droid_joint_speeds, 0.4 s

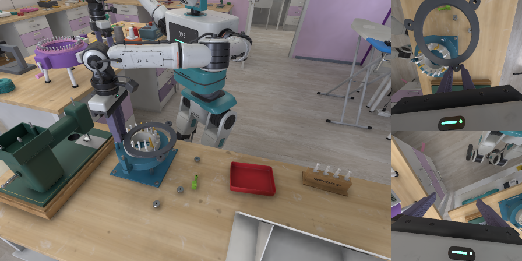R joints -16 126 25 114 -56 81 -146, 375 -332 303, 0 0 -100, 0 100 0, 128. L joints 105 27 -102 62 104 -91 -18, 589 219 239, 0 -1 -100, 78 63 0, 24. Torso joints 374. Base. Camera 744 759 685, -52 -57 -64, -75 66 2

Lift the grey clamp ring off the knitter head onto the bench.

[0.00, 0.00, 0.00, 0.00, 0.00, 0.00, 0.00, 0.00, -0.17, 0.54, -0.05, 0.22, -0.17, 0.18, -0.95, 1.00, 0.000, 0.000, 0.000, 0.000]
